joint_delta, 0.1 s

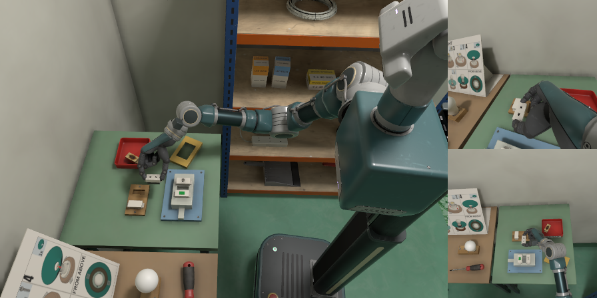R joints 24 21 -16 90 59 -60 21, 599 -46 113, -8 72 -68, 99 10 0, 24, tips 15 20 124, 15 73 125, 6 45 63, -10 42 56, -22 41 52. Torso joints 748. Camera 332 455 992, 6 -58 -81, -99 -13 2

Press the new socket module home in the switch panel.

R433529509600477493540484t502523495i503476494m500500500r500501499l500500500
